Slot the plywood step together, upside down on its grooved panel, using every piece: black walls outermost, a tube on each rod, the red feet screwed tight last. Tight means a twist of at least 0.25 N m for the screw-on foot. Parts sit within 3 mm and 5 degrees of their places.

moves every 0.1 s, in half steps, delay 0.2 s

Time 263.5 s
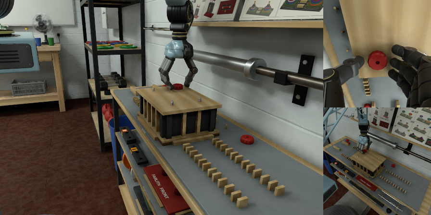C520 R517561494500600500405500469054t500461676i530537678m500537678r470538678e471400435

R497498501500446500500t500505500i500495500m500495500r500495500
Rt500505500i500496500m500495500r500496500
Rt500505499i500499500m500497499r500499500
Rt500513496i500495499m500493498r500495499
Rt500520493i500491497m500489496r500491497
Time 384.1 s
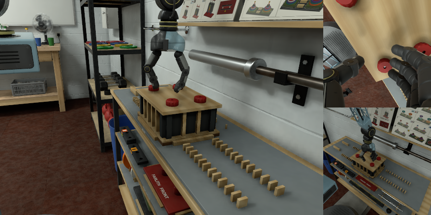C520 R504551452499600500600501494054t500461676i530537678m500538678r470537678e443380443

R491496520500402500500
R491498520500402500500
R492498523500402500500
R489498524500402500500
R489498524500402500500
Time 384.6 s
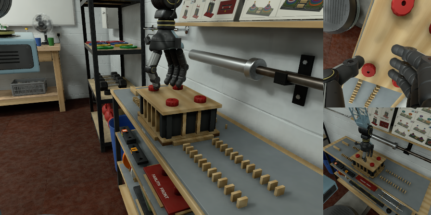C520 R503551456500600499568501574054t500461676i530537678m500538678r470537678e444379436

R489500524500402500500
R489500524502402501500
R489500524502402501500
R487500523500402500500
R488500527500402500500
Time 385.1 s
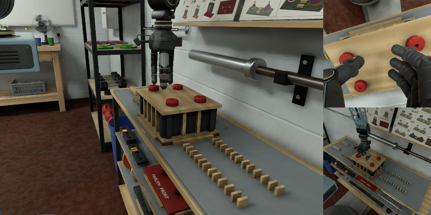C520 R501551462500600500486500599054t500461676i530537678m500538678r470537678e448380429

R488502527500402500500
R488502527500402500500
R488502527500402500500
R485502531500402500500
R485504531500402500500
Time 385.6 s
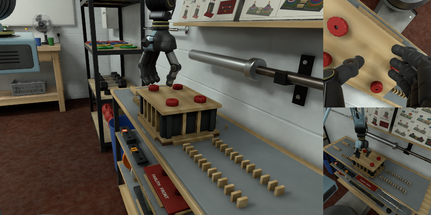C520 R499551469500600500415500552054t500461676i530537678m500538678r470537678e453383422

R485506531500402500500
R486506533502402501500
R483506536502402501500
R483506536500402500500
R480508537500406500500
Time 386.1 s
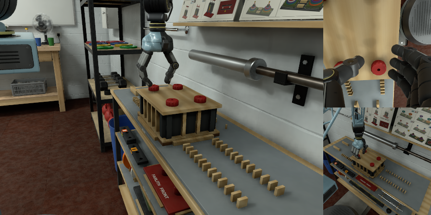C520 R496553476500600501406500467054t500461676i530537678m500538678r470537678e461388416

R483508536500412500500
R485506529500430500500
R488504521500450500500
R491502512501474498500
R494500504501490498500
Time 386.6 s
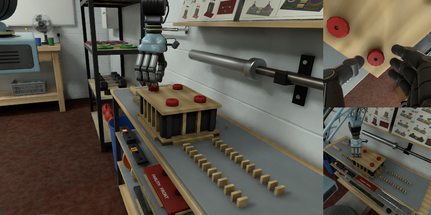C520 R492554484499600500453500412054t500461676i530537678m500538678r470537678e469396412

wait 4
R497498503
hold
hold
R497500503
hold
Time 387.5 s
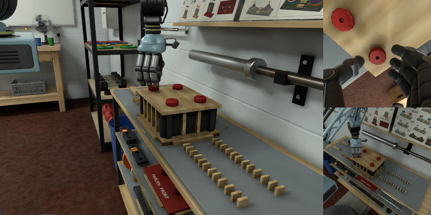C520 R492555485500600501460501408054t500461676i530537678m500538678r470537678e470397412

hold
R497508501499500502500
R498518499
R498526499501500503500
R496524501t500501500i500498500m500498500r500499500e537542469
Rt500505500i500495500m500494500r500495500e531536469
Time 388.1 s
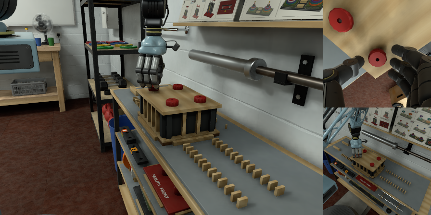C520 R492557485499600500460500408054t500461676i530537678m500538678r470537678e472399412

R496504501500498500500t500508500i500491500m500491500r500492500
Rt500510500i500495500m500495500r500490500
Rt500504500i500495500m500495500r500495500
Rt500499500i500499500m500499500r500501500
R497498501t500507498i500496499m500494498r500499499
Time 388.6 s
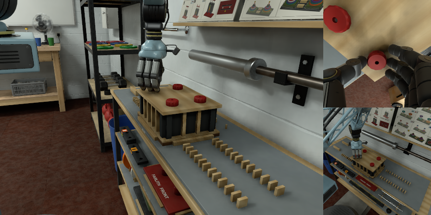C520 R492560485498600501461500408041t500467676i530530678m500531678r470529678e475402412

Rt500515495i500493498m500491497r500494498
Rt500522493i500490497m500488497r500490498
Rt500520494m500488497r500492498
Rt500520494i500494499m500485497r500494499
Ri500496499m500484496r500496499
R494498498500508500500t500517495i500498500r500498500
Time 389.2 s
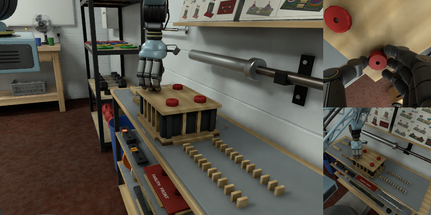C520 R492560485498600501461500408038t500470675i530521676m500531678r470521676e475402412

R494498498500538500500t500515496i500500501m500485497r500501501
R494498498500574500500t500512496i500502501m500488497r500503501
R494498498501594498500t500510497i500503501m500489498r500503501
R494498500499600497500t500508498i500504501m500490498r500504501
R494498500498602499500t500507498i500504501m500491498
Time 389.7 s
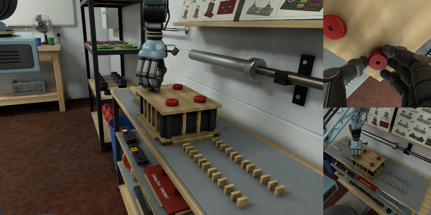C520 R492560485498600502439500420038t500470675i530518676m500531678r470519676e473400415

R494500500500604500500m500490498
R494500500500606500500i500501500
R493500502500606500500t500510497
R493500502500606500500t500513497i500498500m500489498r500499500
R493500502498608499500t500513496
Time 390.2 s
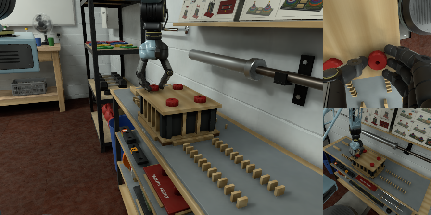C520 R492560485500600502400500498038t500469676i530522677m500531678r470523677e464392427

R492500504498610499500m500489497
R492500504498612499500t500512497
R492500504500616500500t500510497i500501500m500490498
R493500506500616500500r500501500
R493500506498616499500t500509498i500502500m500491498
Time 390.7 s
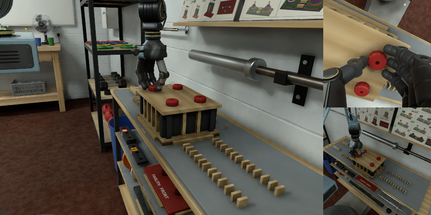C520 R492560484501600501441500581038t500469676i530521677m500530679r470522677e455387441

R493500506498616499500
R493500506498618499500
R494500504500618500500t500510497i500499500m500490498
R496500505500616500500t500511497
R496500505498616499500t500510497
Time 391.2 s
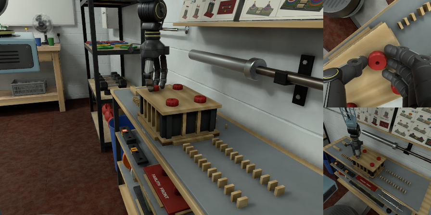C520 R492560484501600499539500592038t500469676i530522677m500531679r470523677e446386454

R495500507498616499500
R495500507498618499500
R496500505500614500500t500508498m500491498
R496500505500586500500t500503499m500496499
R496500505500550500500t500499500m500499500
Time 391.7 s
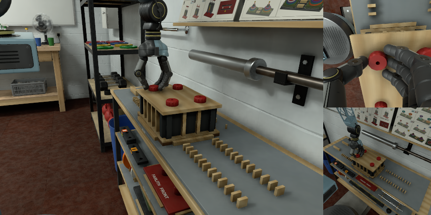C520 R492560485500600498599500515038t500470675i530521677m500531679r470523677e439386465

R497500503500520500500i500501500m500499500r500501500
Rt500498500i500502500m500499500r500502500
R497500501m500500499
Rt500497500i500503500m500502500r500503500
Rt500494500i500508500m500505499r500508500
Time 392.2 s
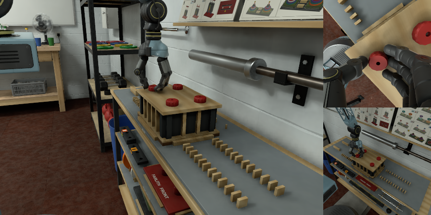C520 R492560485499600499596500473041t500469676i530522677m500533679r470524677e437387469

Rt500493500i500511501m500506500r500510501
Rt500496500i500510501m500503499
R497498503498476499500t500499500i500506501m500499500
R497498503498432499500t500498501i500505501m500500499r500504501
R497498501500398500500t500498500m500499500r500503500
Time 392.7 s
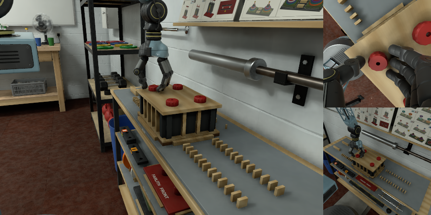C520 R492561485499600499596501473053t500462676i530532678m500538678r470533678e437387469

R498498499500384500500m500501500
R498498499501382498500i500501500
R497498501500384500500r500501500
R498498499500384500500
R499498502500384500500
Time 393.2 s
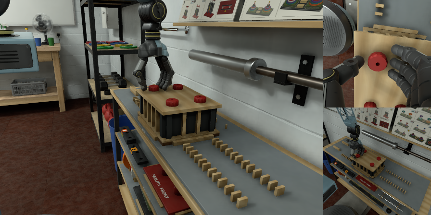C520 R492561485501600498585500553054t500460676i530537678m500538678r470537678e442386461

R497498501500384500500
R497498503500384500500
R495498502500384500500
R495498502500384500500
R498500499500386500500
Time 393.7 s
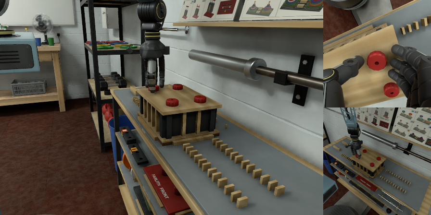C520 R492560485502600500497500600054t500460676i530537678m500538678r470537678e449386449

R498500499500388500500
R497500501500390500500
R497500503500392500500
R497500501500394500500
R497500501500396500500
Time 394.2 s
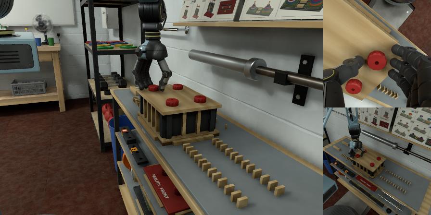C520 R492560485501600502413500550054t500460676i530537678m500538678r470537678e459389436

R497500501500398500500
R496500501500400500500
R497500503500400500500i500499500
R497500503500400500500t500504500i500496500m500496500r500497500
R497500503500402500500t500507500i500494500m500493500r500493500
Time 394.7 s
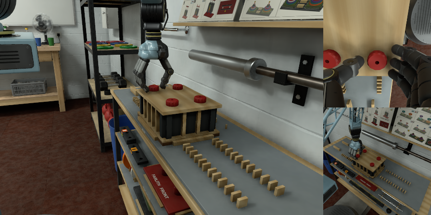C520 R492560485499600502408500461054t500460676i530537678m500538678r470537678e468395422

R497500501500414500500t500510500i500494500m500490500r500490500
R496500501500450500500t500505500i500494500m500495500r500495500
R496500501500482500500t500505500i500494500m500499500r500495500
Rt500505499i500497499m500497499r500499500
Rt500513496i500495498m500493498r500495498
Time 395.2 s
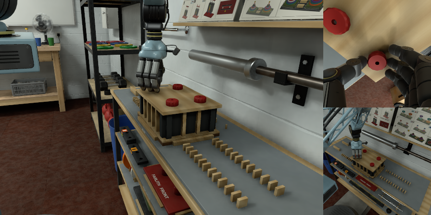C520 R492560485498600501460500408041t500467676i530531678m500531678r470529678e475402412

Rt500520493i500492497m500488497r500492497
Rt500520493m500488497r500492498
R496498501500512500500t500520494i500493499m500486497r500493499
R494498500500546500500m500485497
R494498500500578500500
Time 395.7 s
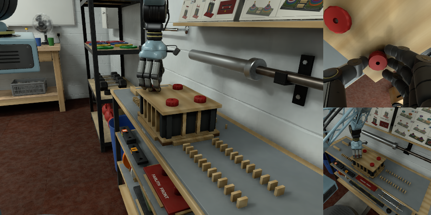C520 R492560485498600501461500408038t500470675i530522676m500532678r470522676e475402412

R494500500500596500500t500515495i500501500m500486497r500500501
R492500499500602500500t500512497i500503501m500488498r500502501
R492498497500602500500t500509498i500504501m500490498r500504501
R492498499498602499500t500507498i500504501m500491498r500504501
R492500499498602499500t500506498i500504501m500493498r500504501
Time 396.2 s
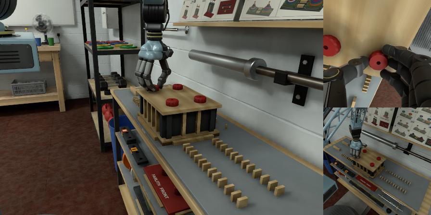C520 R492561485498600502414500449037t500471675i530519676m500532678r470519676e469397420

R493500502498604499500t500506498m500492498r500503501
R493500502500606500500t500508498
R493500502500610500500t500511497i500499500m500491498r500499500
R493500502500612500500t500513496i500498499m500490498r500498499
R492500504498614499500
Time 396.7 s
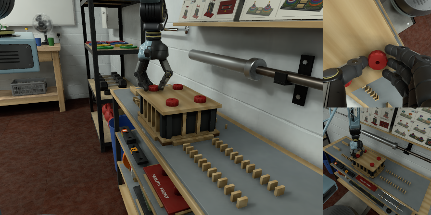C520 R492561485500600502407500536038t500469676i530524677m500530678r470524677e460390433

R492500504498614499500t500513496i500498499r500498499
R492500505500616500500
R492498505500618500500
R493500506500618500500
R493500508498616499500
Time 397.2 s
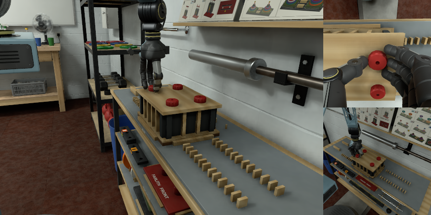C520 R492561484502600501480500598037t500470675i530521676m500530678r470521676e451387447

R493498506498616499500
R495500507500616500500t500512497
R495500507500618500500
R495498507498618499500
R497500508498618499500
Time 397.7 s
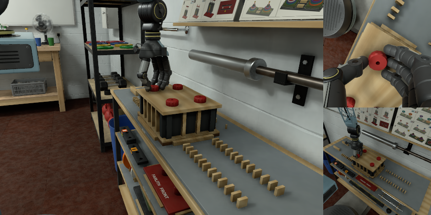C520 R492561484501600499574500568037t500471675i530521676m500531678r470521676e444386459

R497500508498612499500t500508498m500491498
R498498506500582500500t500503499m500496499
R498500506500546500500t500499500m500499500
R499500504500520500500i500501500m500499500r500501500
Rt500498500i500502500m500501500r500502500
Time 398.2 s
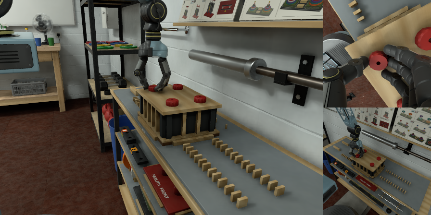C520 R492561485499600498598500480037t500471675i530521676m500532678r470521676e437387469

Rt500498500
Rt500496500i500503500m500502500r500503500
Rt500493500i500509501m500506500r500509501
Ri500511501r500511501
R497496501500496500500t500499500i500506501m500499499r500506501
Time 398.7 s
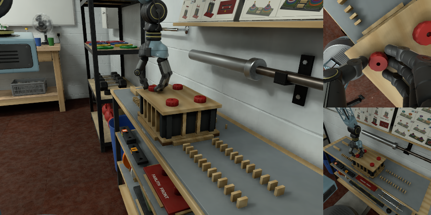C520 R492561485499600498596501472043t500468675i530524676m500534679r470524676e437388470

R497496501501462498500t500498500i500505501m500499499r500506501
R497498501499418497500t500496501i500506501m500501500r500506501
R496498501498390499500m500502500
R497498501500384500500t500497500m500501500
R497498501500384500500
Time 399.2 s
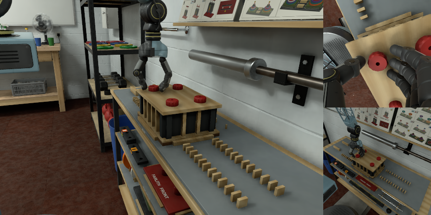C520 R492561485500600498600500509051t500463676i530535678m500537678r470535678e438387467

R498498499500384500500
R497498501500384500500
R497498501500384500500
R497498503500384500500
R495498502500384500500
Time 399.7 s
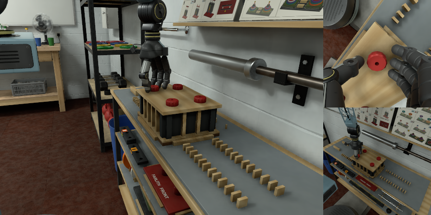C520 R492561485502600499542500591054t500461676i530537678m500538678r470537678e446386456

R495498502500384500500
R498498499500384500500
R498500499500386500500
R497500501500388500500
R495500502500390500500
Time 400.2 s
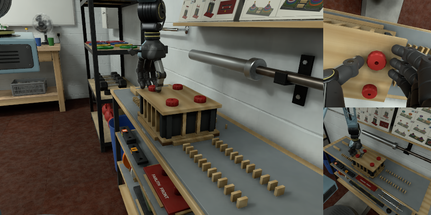C520 R492560485502600501443500582054t500460676i530537678m500538678r470537678e454387443

R497500501500394500500
R497500501500396500500
R497500501500398500500
R497500501500398500500
R497502501500400500500
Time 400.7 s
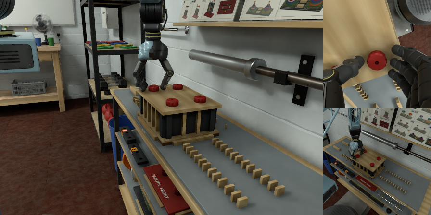C520 R492560485500600502400500500054t500460676i530537678m500538678r470537678e463392429

R497500503500402500500t500501500i500499500m500499500r500499500
R497500503500404500500t500504500i500496500m500496500r500496500
R495500502500404500500t500508500i500492500m500492500r500492500
R497500501500422500500t500510500i500490500m500490500r500494500
R497500501500458500500t500505500i500498500m500498500r500498500
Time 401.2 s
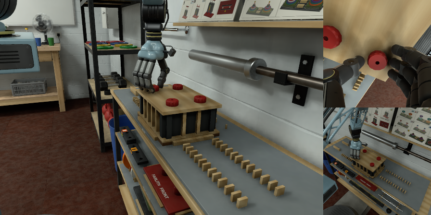C520 R492561485499600501437500422050t500462676i530535678m500536678r470535678e472399417

Rt500500501i500500501m500499500r500499500
Rt500499500i500498500r500496500
R495500502500500500500t500505498m500496499r500497499
Rt500514496i500492498m500492498r500494498
Rt500521493i500490497m500488497r500491497
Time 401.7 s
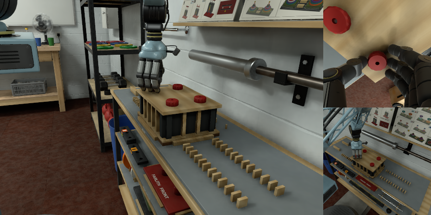C520 R492561485498600501460500408040t500468676i530529678m500531678r470529678e475402412

R495498502500518500500t500520493i500491497m500488497
R494498500500554500500t500519494i500494498m500486497r500494499
R494498500500584500500t500517495m500486497
R494498500500598500500t500514496i500500501m500488498r500500501e490490511
R492498499500600500500t500510497i500503501m500490498r500503501
